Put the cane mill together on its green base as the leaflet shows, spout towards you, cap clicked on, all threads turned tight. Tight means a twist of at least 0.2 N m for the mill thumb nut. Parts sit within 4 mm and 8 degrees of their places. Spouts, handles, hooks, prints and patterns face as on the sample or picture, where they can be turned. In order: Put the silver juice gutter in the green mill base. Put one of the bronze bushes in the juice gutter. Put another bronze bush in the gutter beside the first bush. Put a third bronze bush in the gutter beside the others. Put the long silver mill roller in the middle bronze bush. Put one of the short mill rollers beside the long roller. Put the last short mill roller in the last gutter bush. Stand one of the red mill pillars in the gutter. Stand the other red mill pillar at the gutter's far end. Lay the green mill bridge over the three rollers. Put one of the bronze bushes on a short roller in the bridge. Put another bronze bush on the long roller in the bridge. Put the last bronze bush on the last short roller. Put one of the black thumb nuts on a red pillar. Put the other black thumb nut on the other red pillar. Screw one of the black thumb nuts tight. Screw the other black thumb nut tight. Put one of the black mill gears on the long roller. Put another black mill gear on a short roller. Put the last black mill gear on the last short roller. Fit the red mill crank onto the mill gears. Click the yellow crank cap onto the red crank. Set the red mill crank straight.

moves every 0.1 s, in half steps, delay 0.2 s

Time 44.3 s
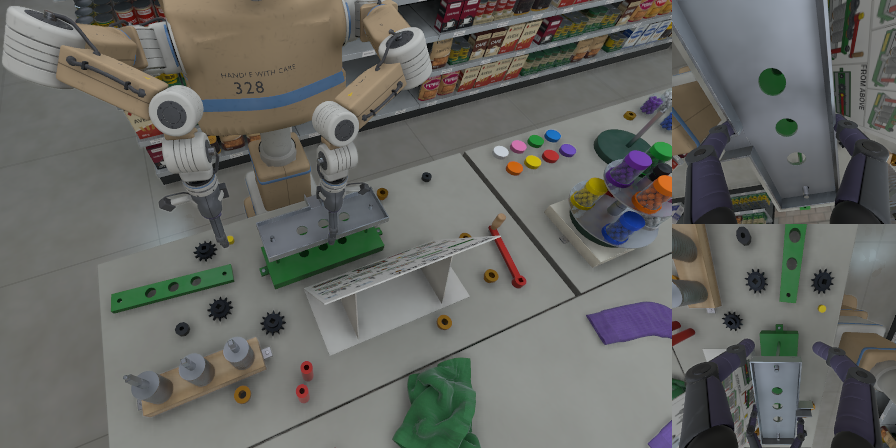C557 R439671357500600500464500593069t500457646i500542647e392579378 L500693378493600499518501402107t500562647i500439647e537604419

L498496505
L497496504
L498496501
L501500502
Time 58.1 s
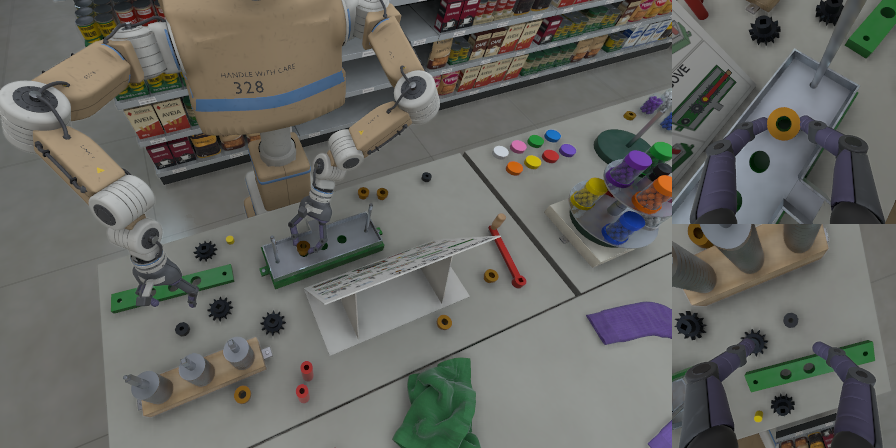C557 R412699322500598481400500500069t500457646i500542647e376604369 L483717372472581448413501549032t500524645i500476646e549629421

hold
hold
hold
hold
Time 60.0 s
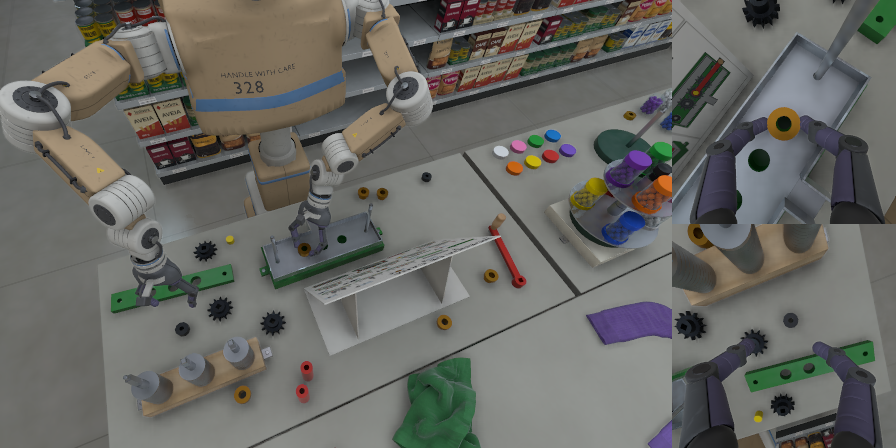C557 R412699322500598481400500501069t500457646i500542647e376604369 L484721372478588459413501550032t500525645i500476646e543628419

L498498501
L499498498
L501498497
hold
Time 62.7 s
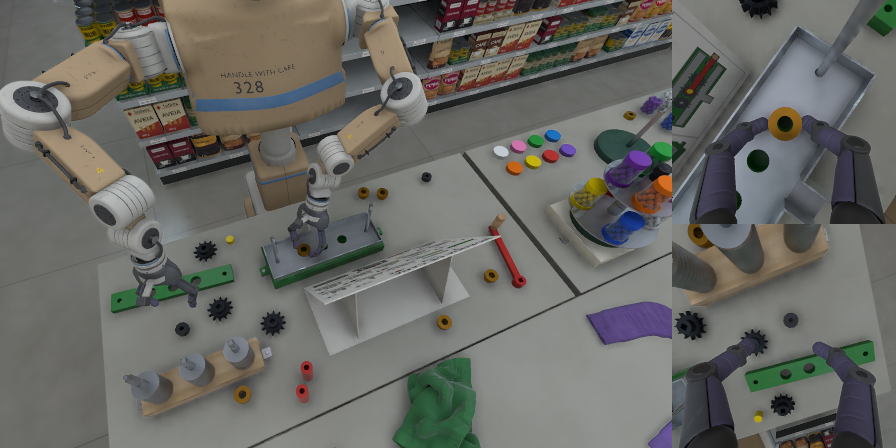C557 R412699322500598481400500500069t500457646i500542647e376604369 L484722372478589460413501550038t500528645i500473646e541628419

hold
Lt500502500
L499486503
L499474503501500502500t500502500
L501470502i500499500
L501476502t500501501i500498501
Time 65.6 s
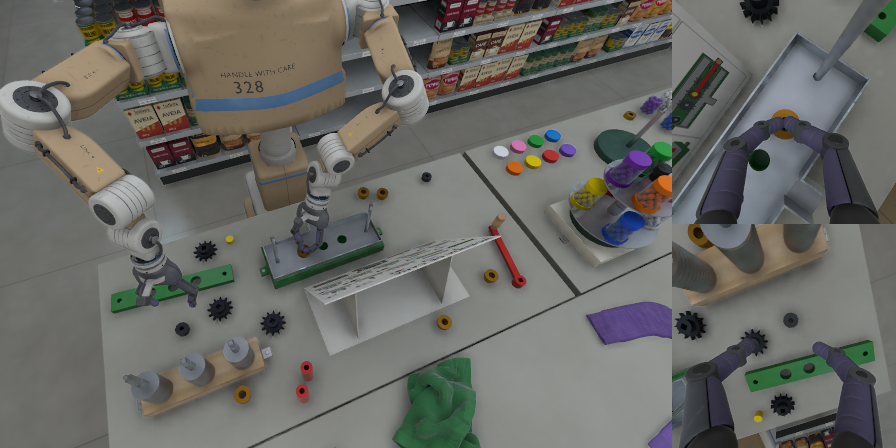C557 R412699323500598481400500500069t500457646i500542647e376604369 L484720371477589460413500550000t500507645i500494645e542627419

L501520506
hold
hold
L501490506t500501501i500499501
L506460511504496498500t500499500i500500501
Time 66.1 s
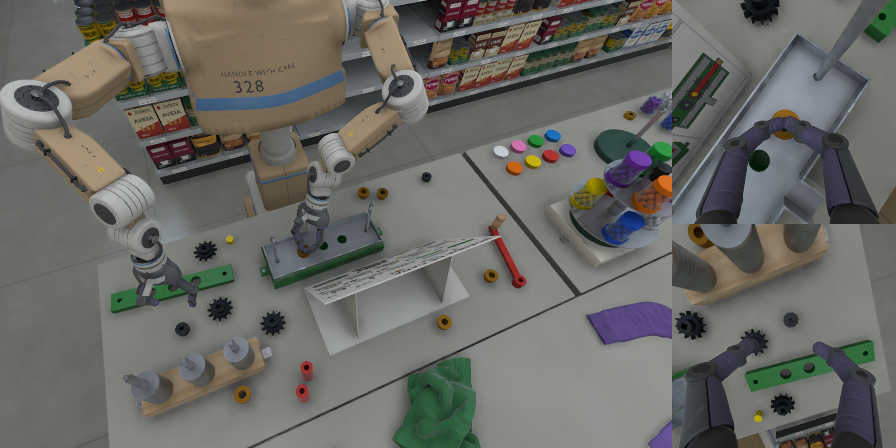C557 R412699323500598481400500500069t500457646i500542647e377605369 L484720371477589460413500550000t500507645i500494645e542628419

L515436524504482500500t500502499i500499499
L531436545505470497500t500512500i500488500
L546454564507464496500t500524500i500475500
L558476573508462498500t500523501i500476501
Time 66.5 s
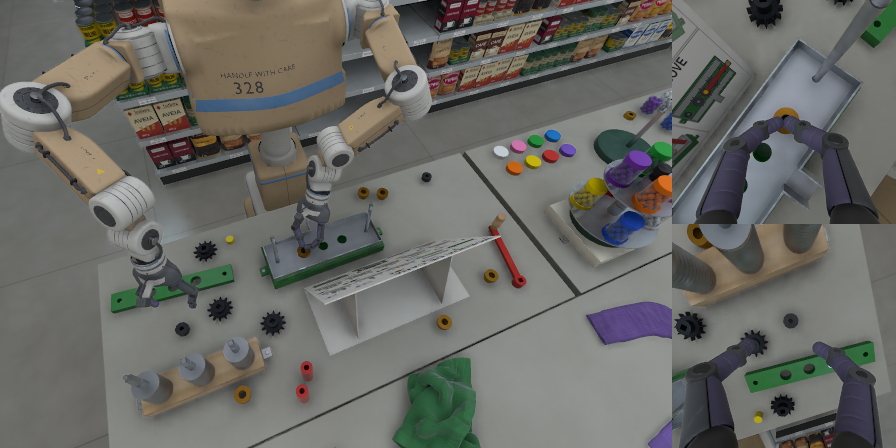C557 R412699322500598481400500501069t500457646i500542647e376604369 L487711376482590460408500540004t500511645i500490646e544620419

L565492578508462498500
L569500581508460498500
L569506585508460498500
L571510589508460498500
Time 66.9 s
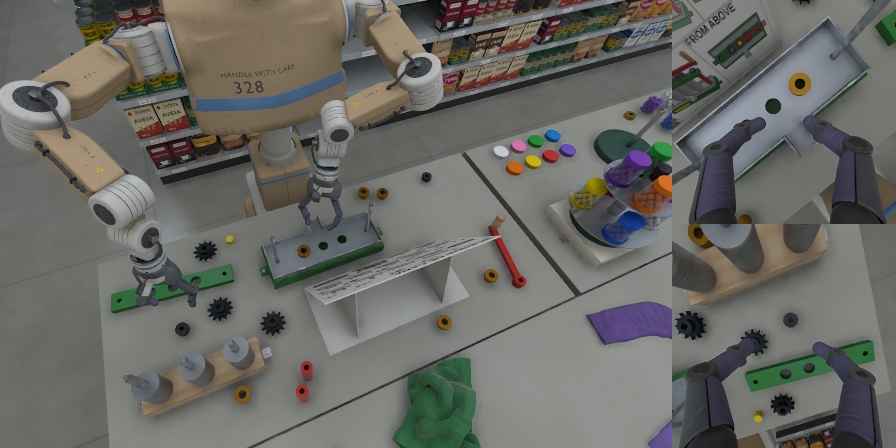C557 R412699322500598481400500500069t500457646i500542647e376604369 L497708389492592461402499518048t500533646i500468647e550618421

L571514589506460499500e520500507
L571518589506460499500e511492503
L569520588508460498500e502490499
L564522588509462500500e508502502
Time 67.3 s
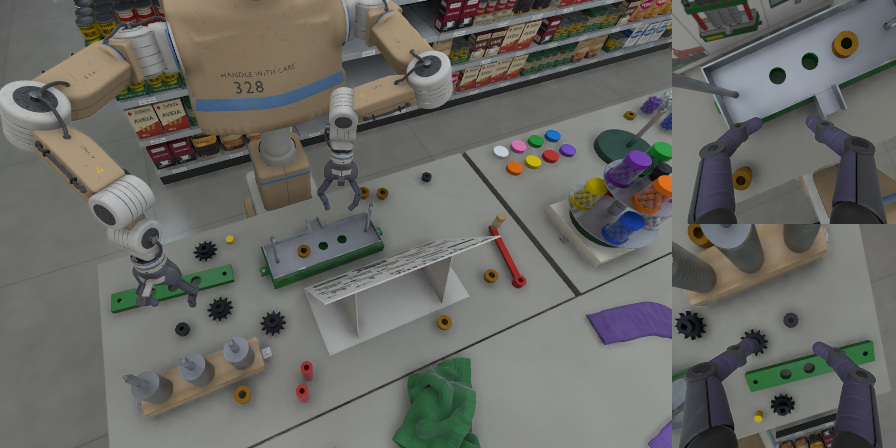C557 R412699323500598481400500500069t500457646i500542647e376604369 L513711408504594465401499487051t500534646i500467647e554617423

L560524588510462501500
L554526582510462501500
L540522565508466502500
L524514544507474501500
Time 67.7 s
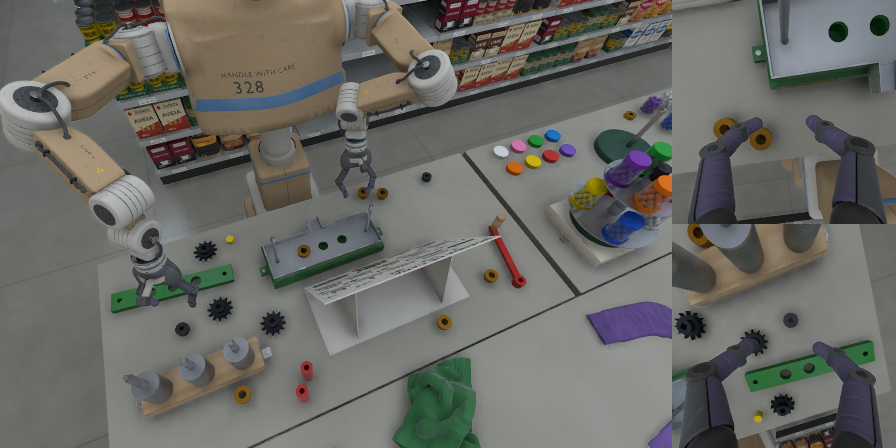C557 R412699322500598481400500500069t500457646i500542647e376605369 L526717425511596473408499461051t500534646i500467647e557620424

L510506522504484500500
hold
L499498503
hold
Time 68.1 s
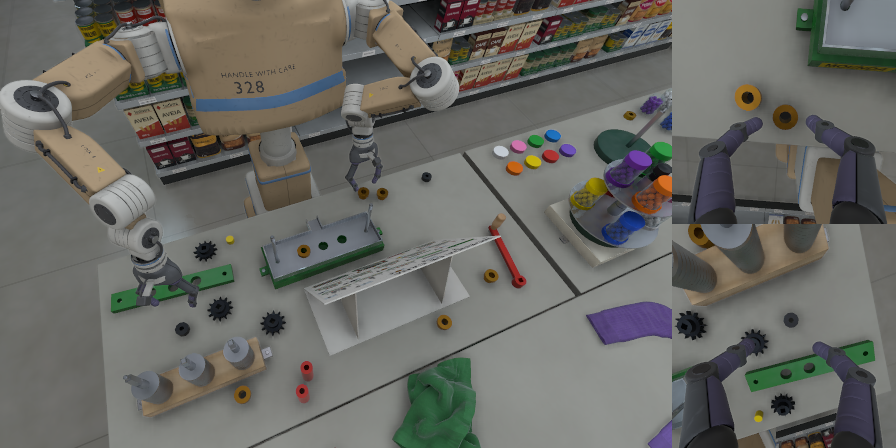C557 R412699322500598481400500501069t500457646i500542647e376605369 L529719431513597477414500450051t500534646i500467647e557622424

hold
hold
L499498503
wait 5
L497504504500492500500
L496508502500486500500
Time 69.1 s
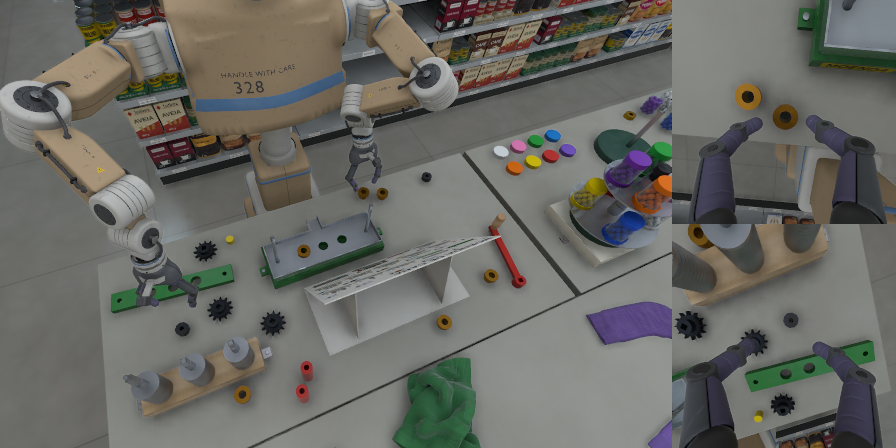C557 R412699322500598481400500500069t500457646i500542647e376605369 L529719431513597478414500449051t500534646i500467647e557622424

L498510501500482500500
L499512503500480500500
L499522503498482501500
L499530503498488501500
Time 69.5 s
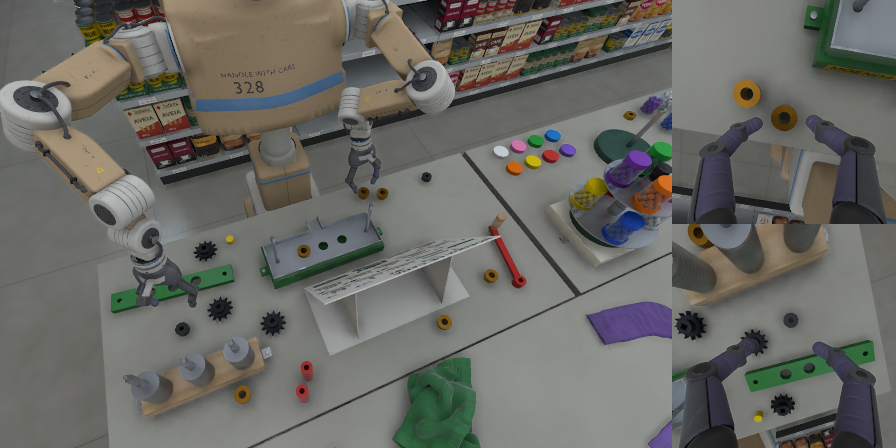C557 R412699322500598481400500500069t500457646i500542647e376605369 L528722430516597480421500439051t500534646i500467647e555624423

L502534504500494500500
L502528504
L501516502
L499504503
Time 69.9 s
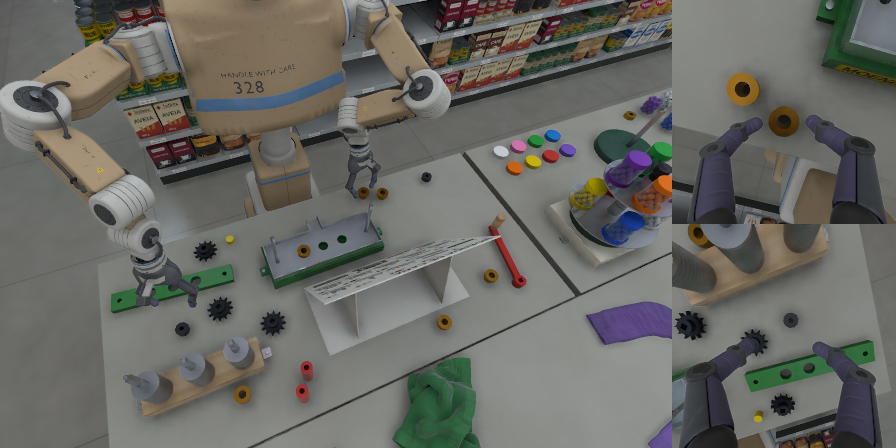C557 R412699322500598481400500500069t500457646i500542647e376605369 L528728430517597480424500436051t500534646i500467647e555630424

hold
hold
Lt500488500i500512500
hold
Lt500489500i500512500
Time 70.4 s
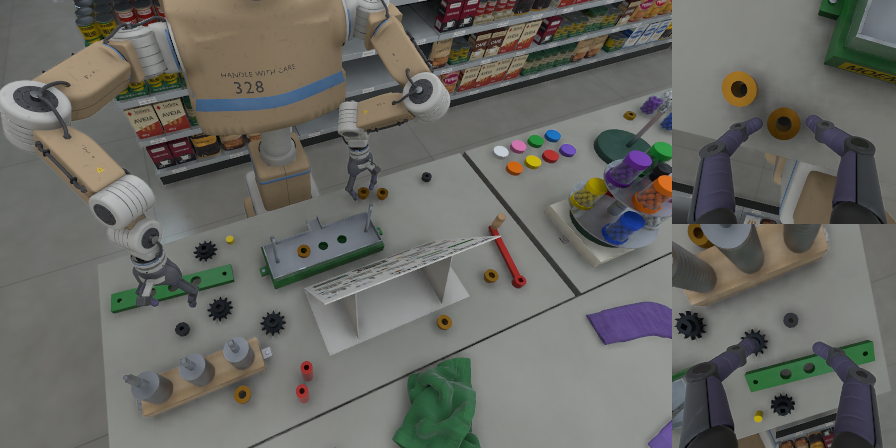C557 R412699322500598481400500501069t500457646i500542647e376605369 L528729430517597480423500436046t500531646i500469647e555631424

Lt500497498i500505498
Lt500493497i500511496
Lt500489496i500517494
Li500516495
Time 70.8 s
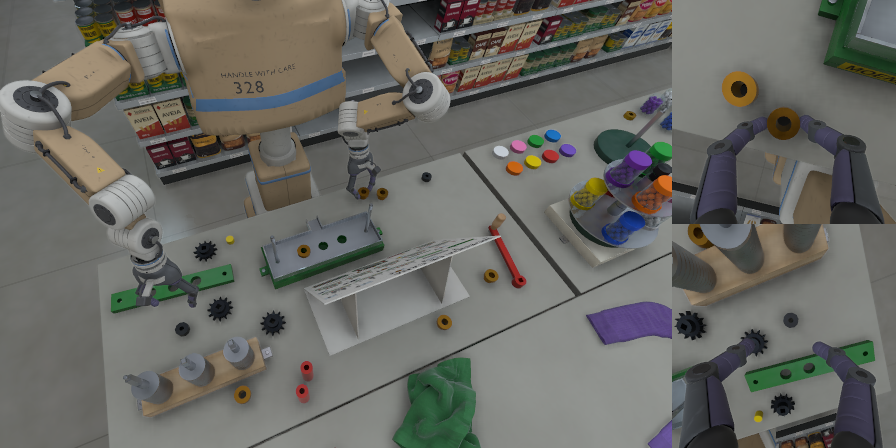C557 R412699322500598481400500501069t500457646i500542647e376605369 L528729430517597480423500436034t500525646i500475647e555631424

Lt500488497i500516495
hold
Li500517495
hold
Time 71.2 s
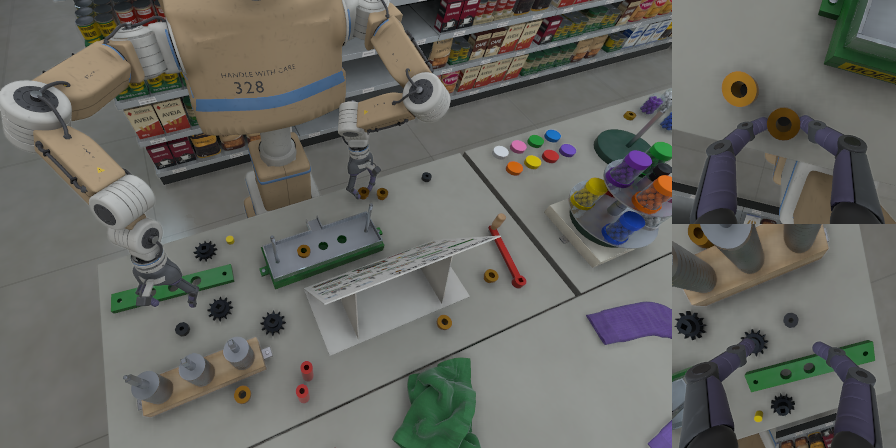C557 R412699322500598481400500500069t500457646i500542647e376605369 L528729430517597480423500436032t500524646i500475646e555631424

L497484499500502500500
L493460495500508500500
L479444478497516499500
L460442451497526499500e476440486
L449446432499532498500e479438486
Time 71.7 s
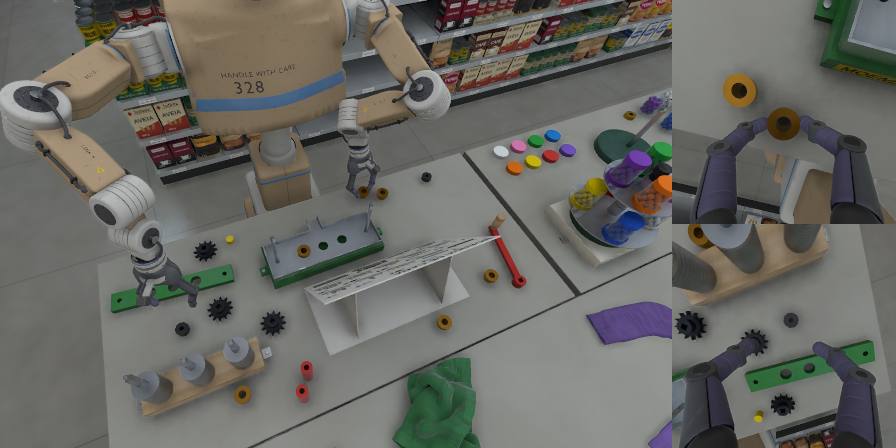C557 R412699323500598481400500501069t500457646i500542647e376605369 L527723428516596479420500440032t500524646i500475646e554626423

L452450428499536498500
L457452430497536499500
L464454433497536499500
L467460436495536498500
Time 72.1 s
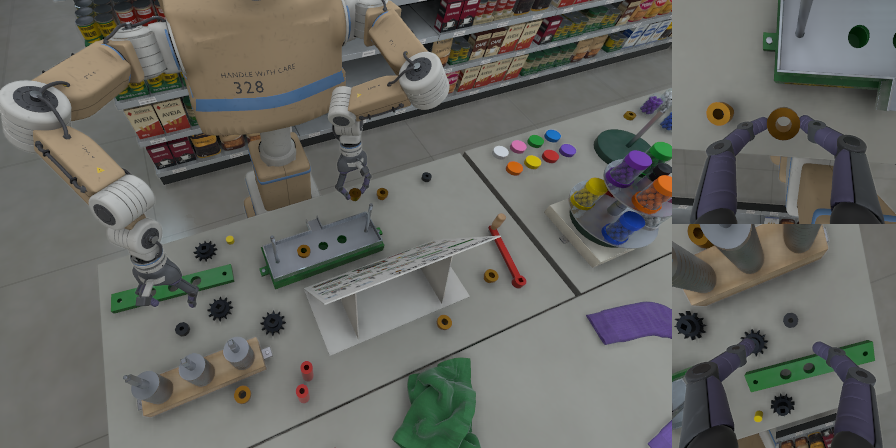C557 R412699322500598481400500501069t500457646i500542647e376605369 L518714415512596475409501458032t500524646i500475646e550614421

L468468433492538498500
L464482431490536499500
L460496426491536500500
L455514422491534500500
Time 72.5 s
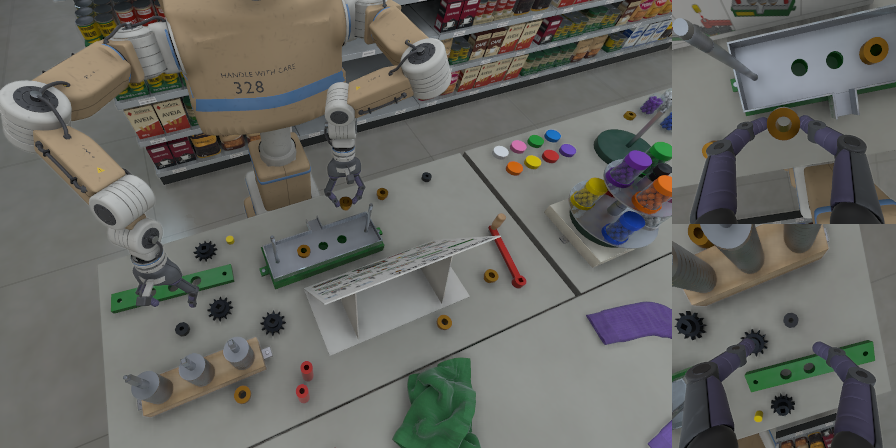C557 R412699322500598481400500500069t500457646i500542647e376605369 L511707401507595469402501482032t500524646i500475646e549610421

L452528421488534500500
L455538431489530501500
L464544447491526500500
L478538469494518501500
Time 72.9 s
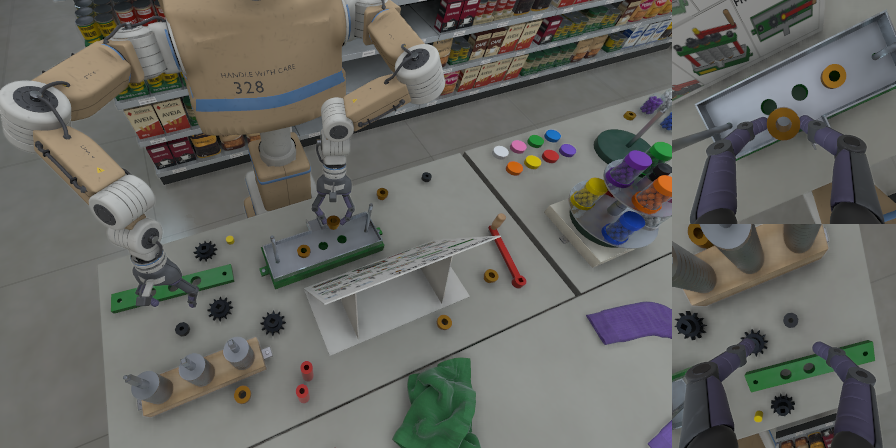C557 R412699322500598481400500501069t500457646i500542647e376605369 L501711384499593463400502506032t500524646i500475646e545616419

L492518489496510500500
L499504503496504502500
hold
hold
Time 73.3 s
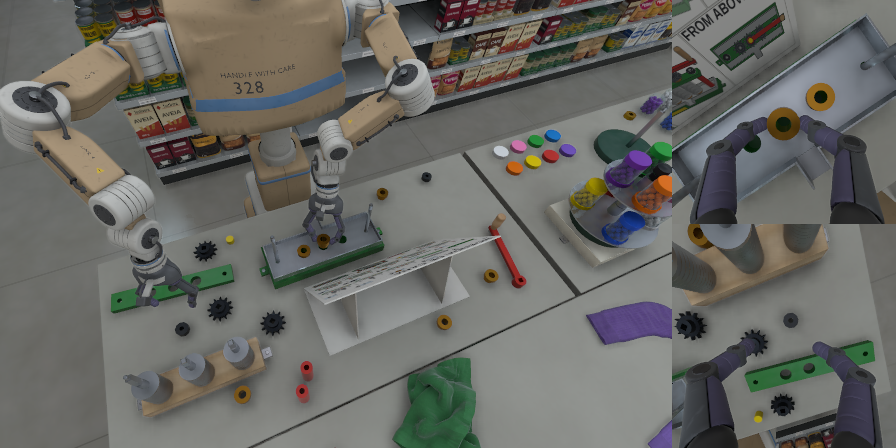C557 R412699322500598481400500501069t500457646i500542647e376604369 L497717378495592460401502517032t500524646i500475646e543620419

hold
hold
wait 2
L502502504
L502508504498500501500
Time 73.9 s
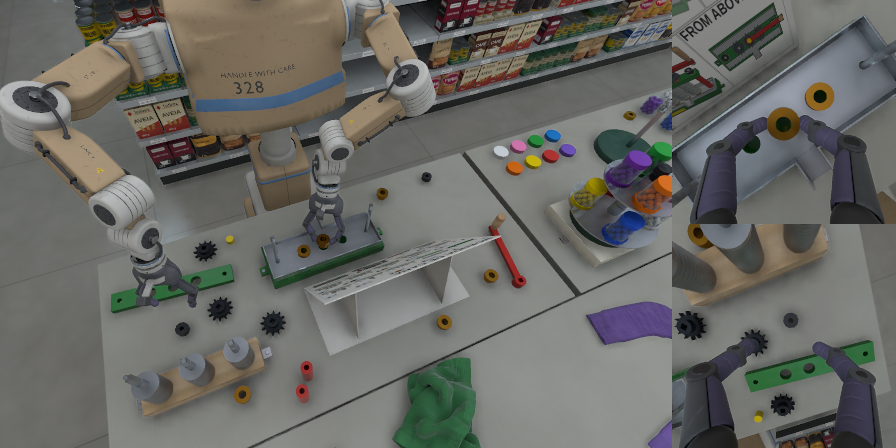C557 R412699322500598481400500501069t500457646i500542647e376604369 L497717378494591460401501517032t500524646i500475646e544621419

L502512504
L502510504
L503504505
L502500508
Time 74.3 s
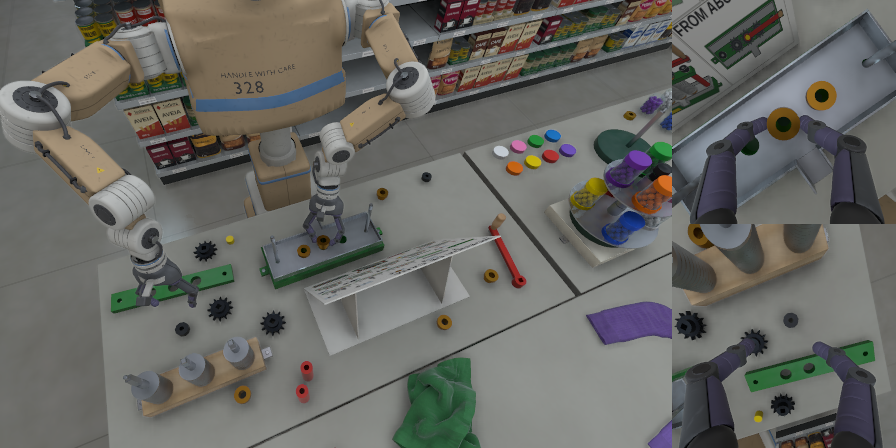C557 R412699322500598481400500500069t500457646i500542647e376604369 L497720378494591460401501517032t500524646i500475646e544623419

L503500505506500499500
L500500500512500498500
L500498496517500498500
L501498497517500498500
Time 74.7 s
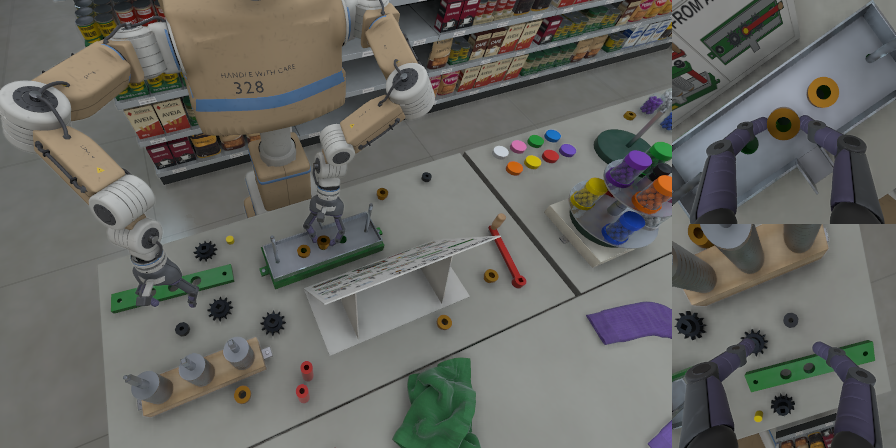C557 R412699323500598481400500500069t500457646i500542647e376604369 L497721378494593463401501517032t500524646i500475646e543623419

L501498502512498498500
L500498504508500498500
L499498503504500500500
L498498501
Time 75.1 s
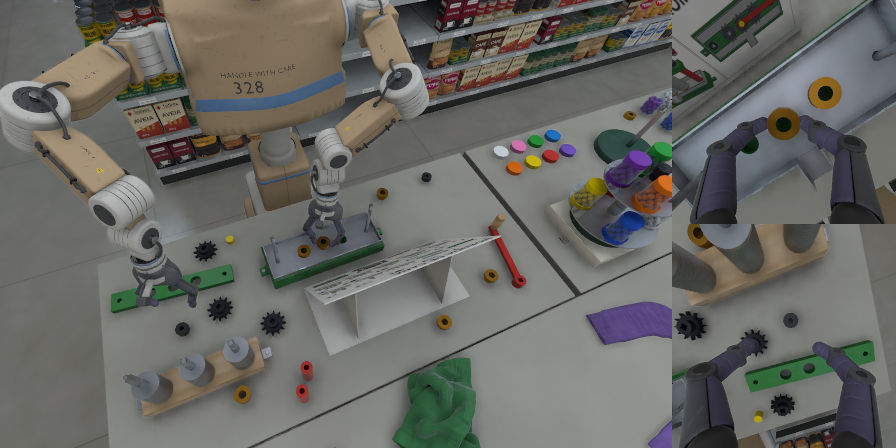C557 R412699322500598481400500501069t500457646i500542647e376604369 L497721378496596472401501517032t500524646i500475646e540622418

L500500500
L502500499
L504500500
L505498504
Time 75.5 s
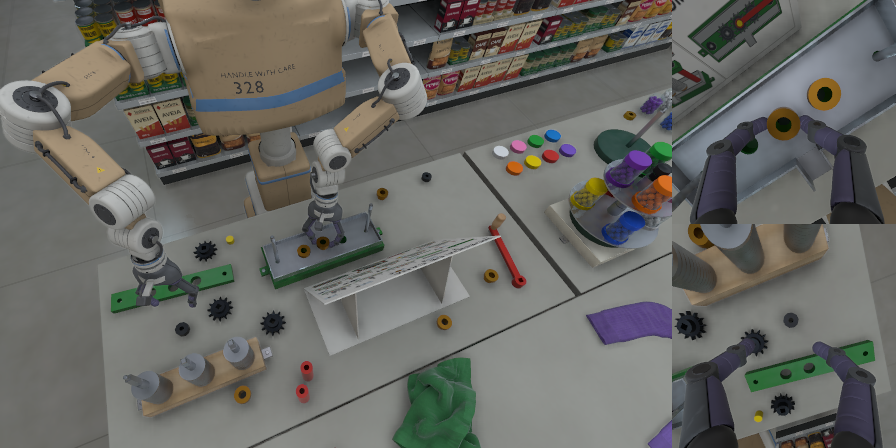C557 R412699323500598481400500500069t500457646i500542647e376604369 L497721377496596473401500517032t500524646i500475646e539622418

L504498507
L502500508
L500500504
L501500502
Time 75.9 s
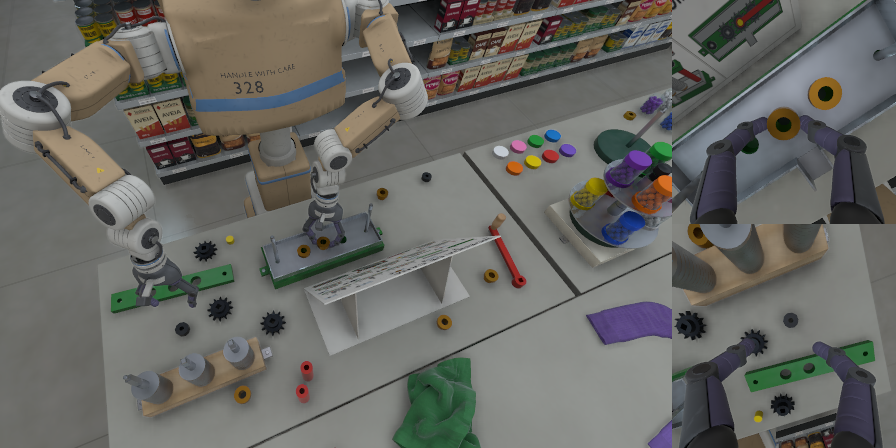C557 R412699322500598481400500500069t500457646i500542647e376605369 L497721378496596473401500517032t500524646i500475646e540622418

hold
hold
hold
hold
hold
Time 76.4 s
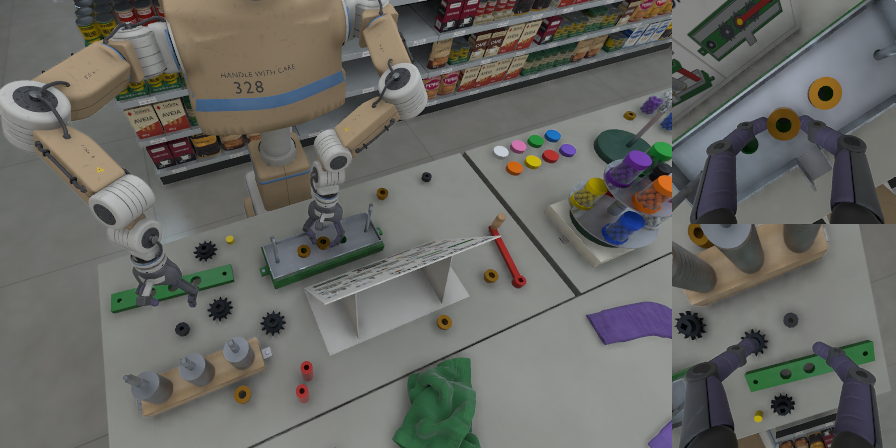C557 R412699322500598481400500500069t500457646i500542647e376604369 L497721378496596473401500517032t500524646i500475646e539622418

hold
L502498504510500497500
L502498504518500495500
L499498503516500496500
L498498501
L499500498
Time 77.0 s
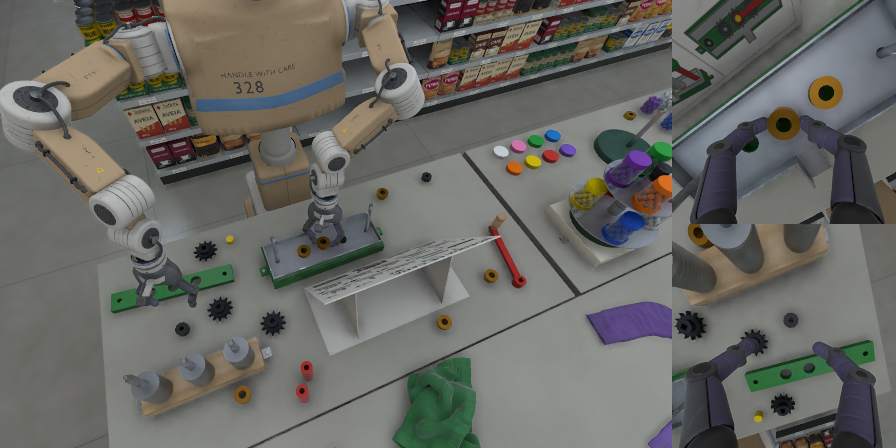C557 R412699322500598481400500500069t500457646i500542647e376605369 L497721378498598481401501517032t500524646i500475646e536622417

L501500497
L504500498
L505500502
L504500507
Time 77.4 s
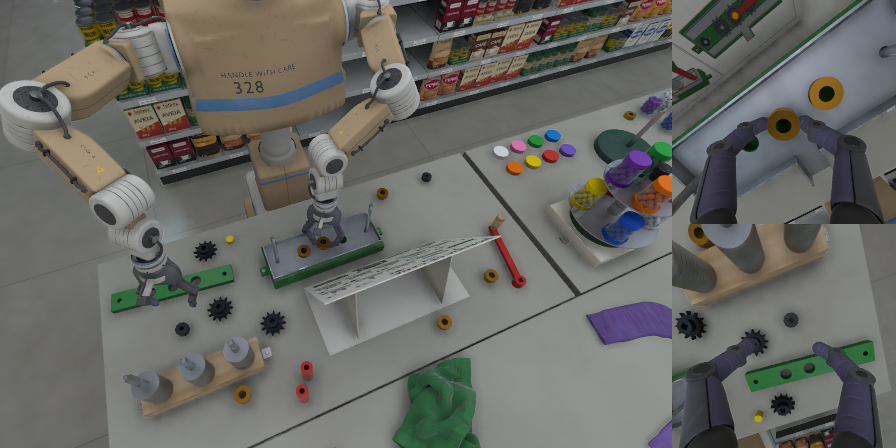C557 R412699323500598481400500500069t500457646i500542647e376604369 L497721377498598482401501517032t500524646i500475646e535622417

hold
hold
L501500502
hold
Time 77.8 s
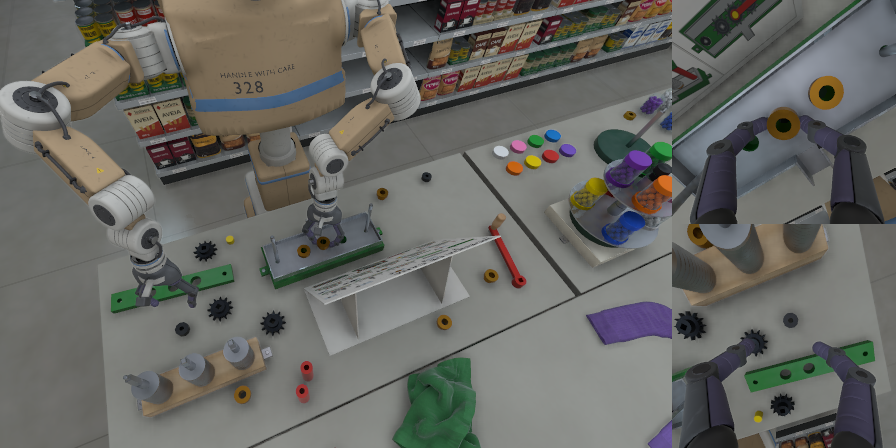C557 R412699322500598481400500501069t500457646i500542647e376604369 L497721378498598482401501517032t500524646i500475646e535622417

hold
hold
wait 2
L502500504510500497500
L500498504519500492500
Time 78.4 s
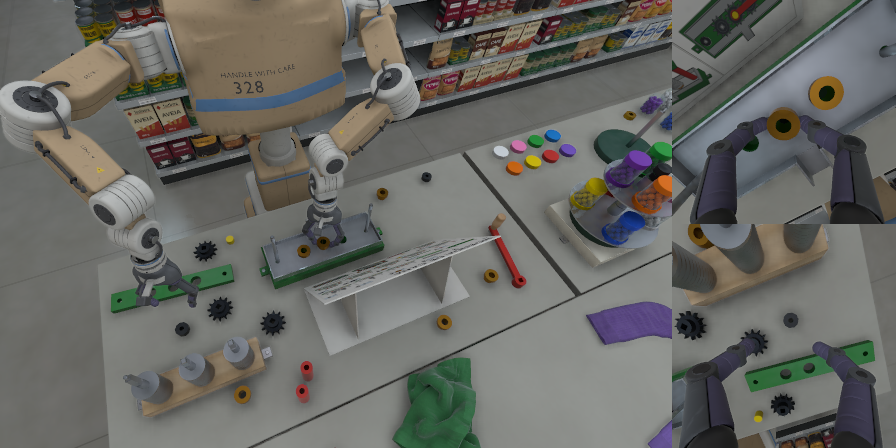C557 R412699322500598481400500500069t500457646i500542647e376604369 L497721378498598482401501517032t500524646i500475646e535622417

L499498503515500494500
L496500500
L499500498
L502500495
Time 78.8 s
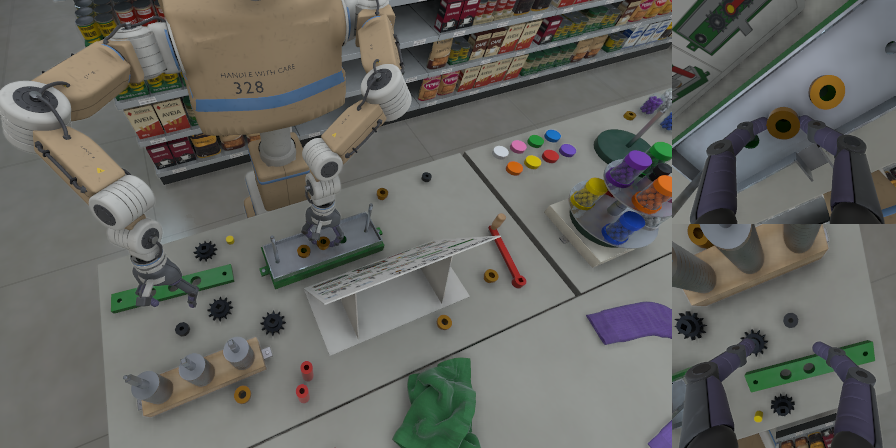C557 R412699322500598481400500501069t500457646i500542647e376604369 L497721378501600491401502517032t500524646i500475647e529622416

L504500498
L506500503
L507502508
L502500508
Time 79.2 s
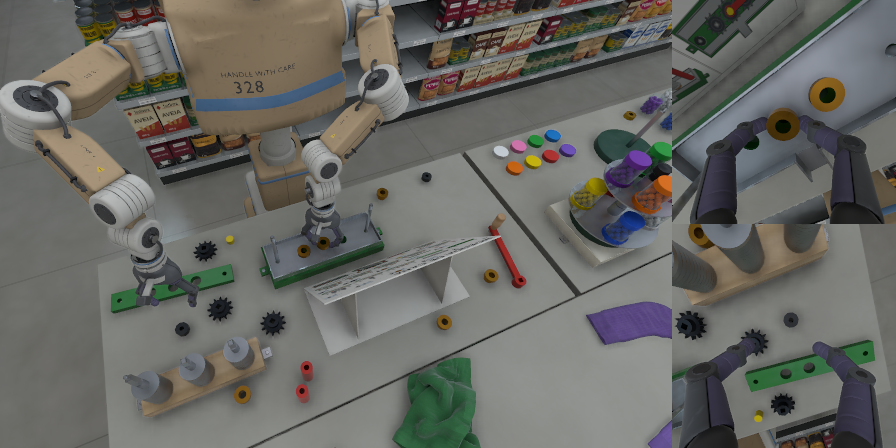C557 R412699323500598481400500500069t500457646i500542647e376605369 L497721377501600491401502517032t500524646i500475647e529623416

L501500506
L501500502
hold
hold
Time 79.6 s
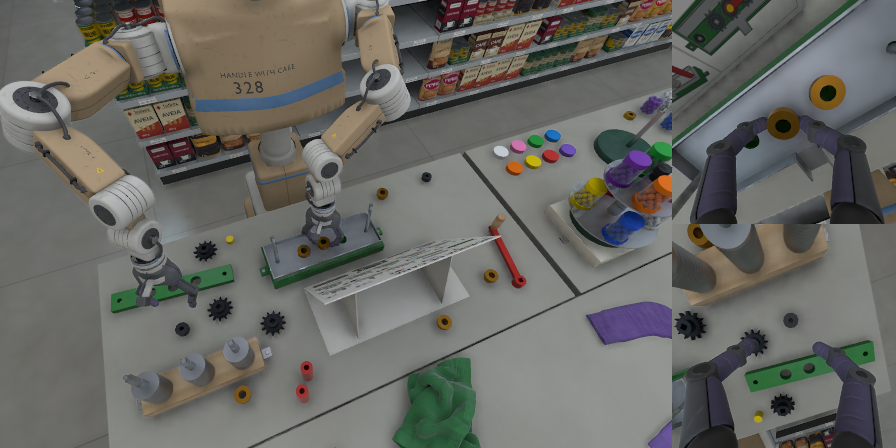C557 R412699322500598481400500501069t500457646i500542647e376604369 L497722377501600491401502517032t500524646i500475647e529622416

hold
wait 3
L502492504
L502484504
L502478504
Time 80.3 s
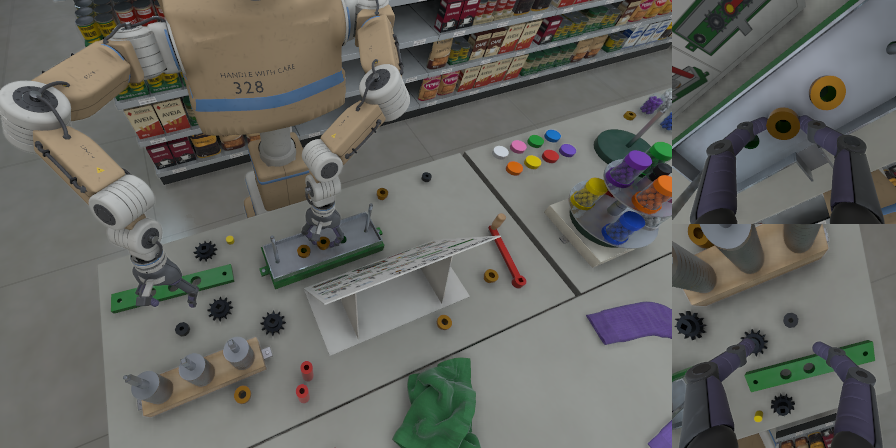C557 R412699322500598481400500500069t500457646i500542647e376605369 L497721377501600491401502517032t500524646i500475647e529622416

L503476505
L501482506
hold
hold
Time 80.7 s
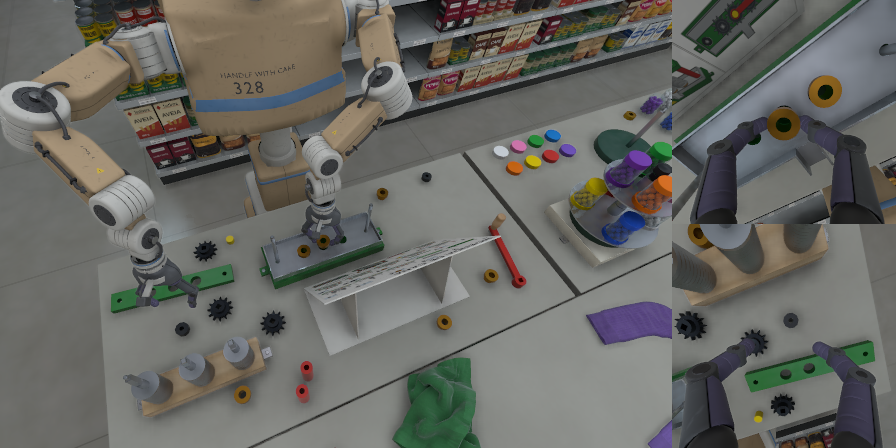C557 R412699323500598481400500501069t500457646i500542647e376604369 L497718378501600491401502517032t500524646i500475647e530620416

hold
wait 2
L503496505
hold
hold
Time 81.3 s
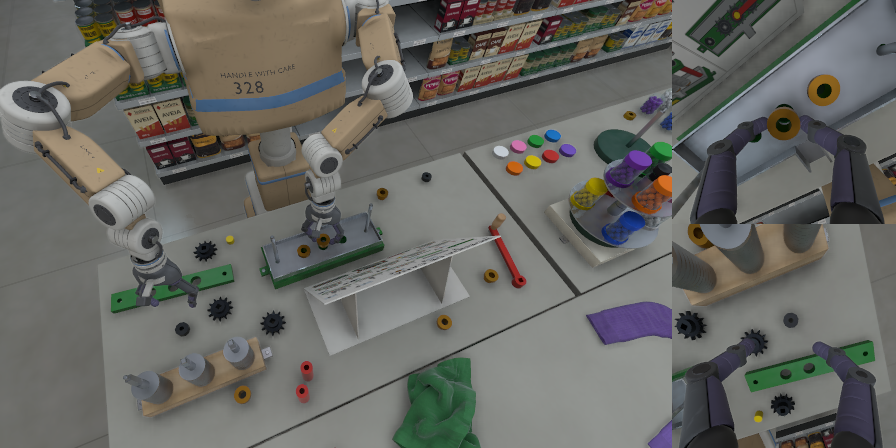C557 R412699322500598481400500500069t500457646i500542647e376604369 L497718378501600491401502517032t500524646i500475647e530620416

hold
hold
L502498504
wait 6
L502496504497500499500
L502498504494500501500
L502498504490500503500
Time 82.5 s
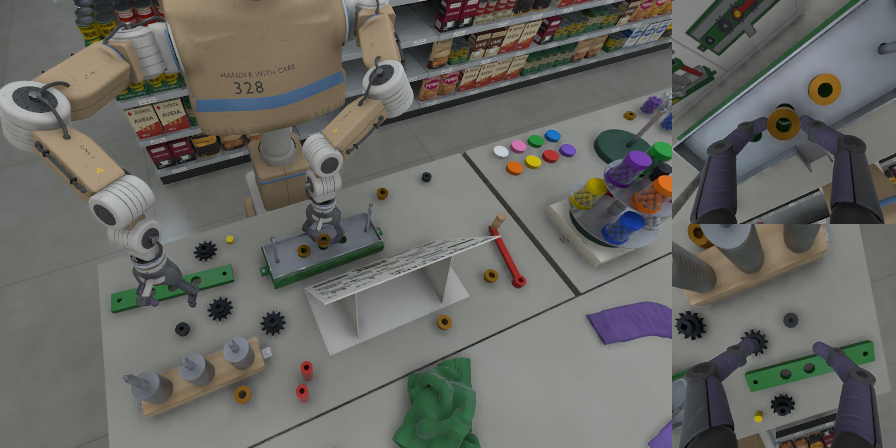C557 R412699322500598481400500500069t500457646i500542647e376604369 L497718378501599490402503517032t500524646i500475647e531620416

L501498506490500503500
L500496504489500501500
L500496504489500501500
L500498504490500503500
